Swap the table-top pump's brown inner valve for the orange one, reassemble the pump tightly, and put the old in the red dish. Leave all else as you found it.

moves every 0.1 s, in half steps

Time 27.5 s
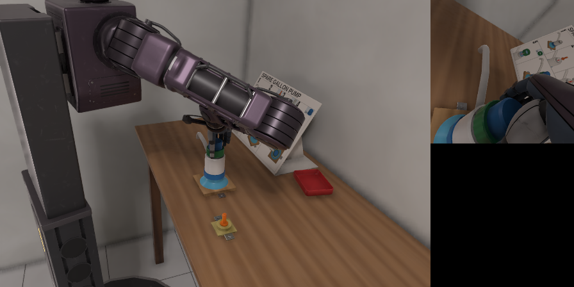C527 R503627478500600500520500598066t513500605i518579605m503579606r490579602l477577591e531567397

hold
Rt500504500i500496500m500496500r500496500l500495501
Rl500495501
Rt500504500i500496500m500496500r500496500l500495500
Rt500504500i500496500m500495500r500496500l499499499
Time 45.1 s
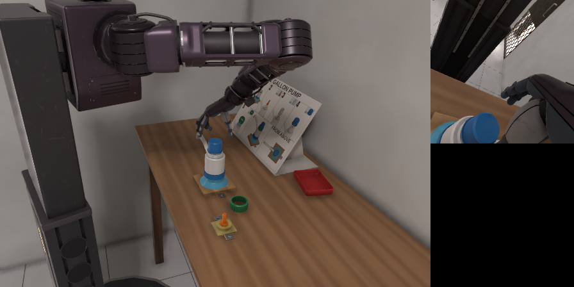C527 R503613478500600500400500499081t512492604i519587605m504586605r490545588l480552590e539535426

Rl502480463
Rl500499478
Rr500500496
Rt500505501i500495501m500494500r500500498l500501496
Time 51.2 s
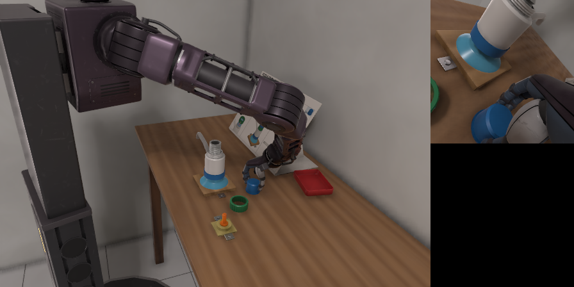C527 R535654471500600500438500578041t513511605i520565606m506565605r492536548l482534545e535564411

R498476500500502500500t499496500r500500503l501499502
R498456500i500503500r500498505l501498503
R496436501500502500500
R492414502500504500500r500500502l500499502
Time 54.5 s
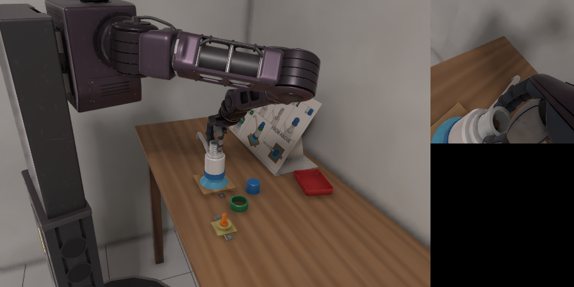C527 R503623478500600500452500588032t513515605i520559606m506559606r492534555l482533550e538546405

Rt501508499i500496499m500498499r500500498l500500498
hold
R498496500r500500498l501500498
R498488500i499496499r500500498l501500498
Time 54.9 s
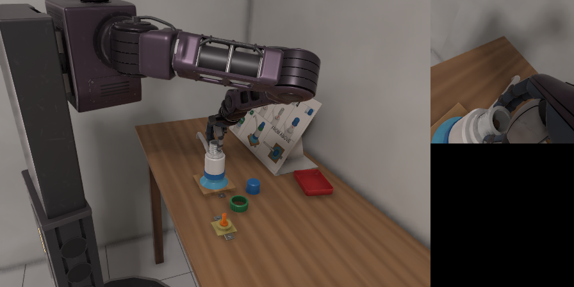C527 R503622478500600500452500588030t513516605i520559606m506559605r492534553l482533548e538546405

R498474500r499500498
R498458500m499497499r499500498l500500498
R500444502
R501434506r500501498l500501499
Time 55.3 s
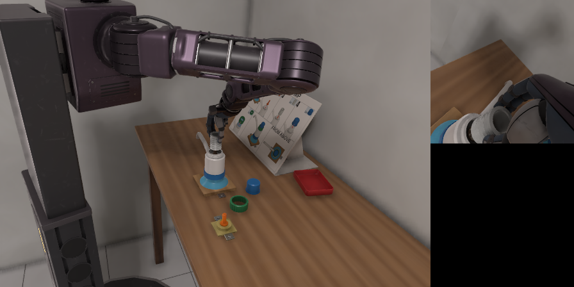C527 R504614478500600500452500588030t513516605i520559606m505559605r491534551l482533546e538541404

R512440518
R528458533
R546484549
R561510562
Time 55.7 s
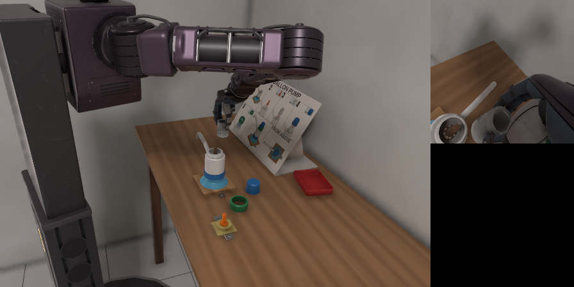C527 R510607484500600500452500588030t513516605i520559606m505559605r492535550l482534545e539535406

R566534567500502500500e503524553
R561558564e500546557
R551578554e496564556
R542598542e490580549
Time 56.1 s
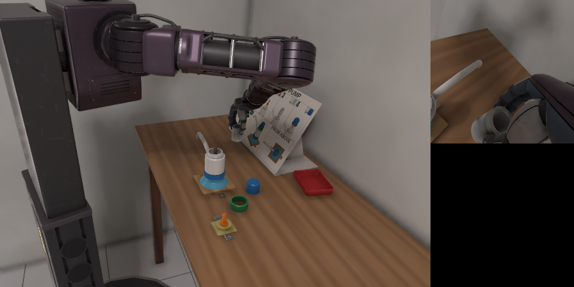C527 R522619496499600500452500588030t513516605i520559606m505559605r492535550l482534545e539543417

R532608532e485584544
R522610524e481582533
R512604516e477578526
R504594507e476570522
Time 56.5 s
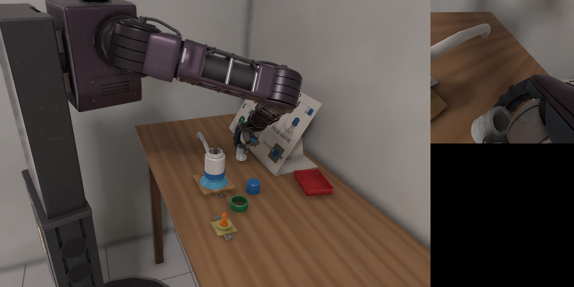C527 R527639500499600500452500588030t513516605i520559606m505559605r492535550l482534545e536559424

R500578502
R498558498t500507498m501498499l500500499
R498538500
R498518500
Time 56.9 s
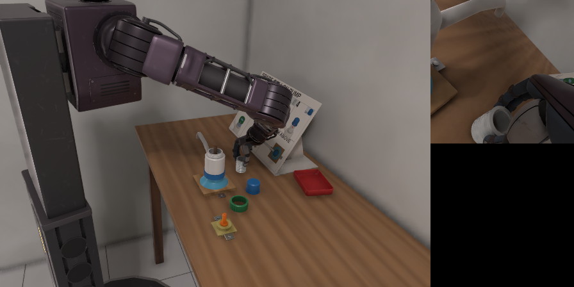C527 R527650500500600500452500588030t512516604i520559606m506559605r492535550l482534545e532569427

R498506500
hold
hold
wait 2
Rt500505500i500497500m500498500
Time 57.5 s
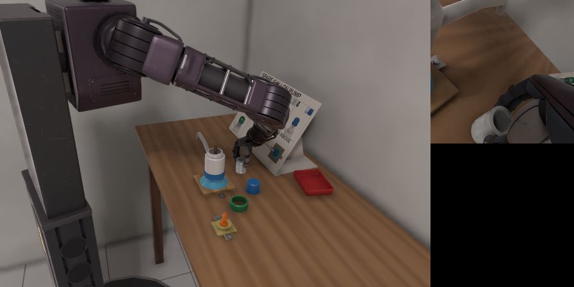C527 R527650500500600500452500588030t512516604i520559606m506559605r492535550l482534545e532569427

R498500500500502500500t500502500i500499500m500499500
R498500500500504500500t500499500i500501500m500501500
R498498500500504500500t500497500i500503500m500503500
R498490500t500495500i500505500m500505500
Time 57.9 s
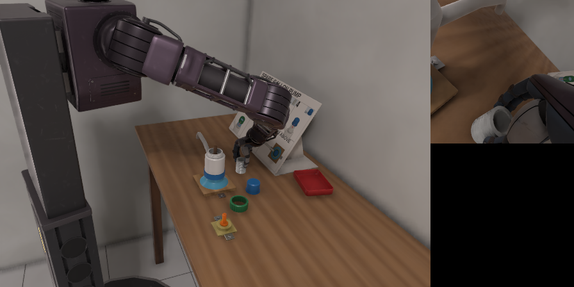C527 R527650500500600500454500589033t512515604i520561606m506561605r492535550l482534545e532569427

R498478500t500493500i500509500m500508500r500499502l500499502
R498458500t501497500i500507500r500498503l500499503
R496438501500498498500
R493418495500496500500r500499502l500500503e525432482
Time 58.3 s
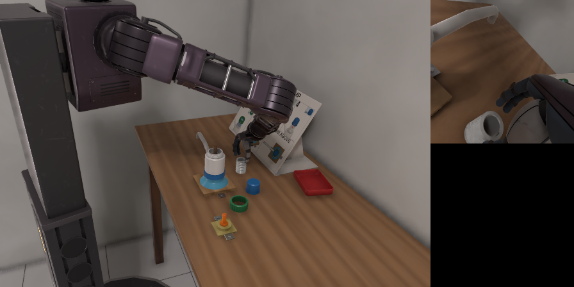C527 R527643500500600500454500589046t512510604i520569606m506568605r492533552l482533547e534564425

R485404489r500500502e525422476
R477398478i500500499m499500500
R467402470l501500501
R456418458r500500501
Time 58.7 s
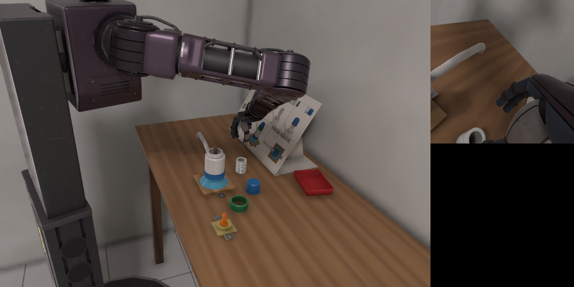C527 R523625497500600501453500588046t513510604i520569605m505569605r492533554l482533549e539549420

R446438450r500500501
R438468442e504454460
R435488438
R438504440
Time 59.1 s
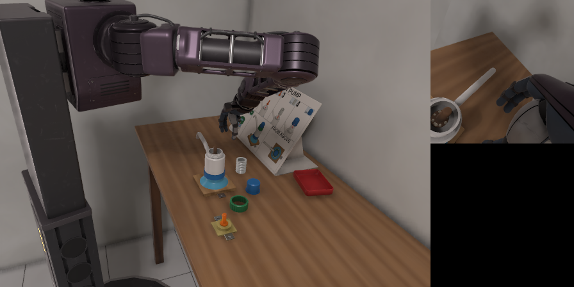C527 R513617486500600501453500588046t513510604i520569605m505569605r492533555l482533550e539539411

R444508449
R457510462
R473506477
R485502489
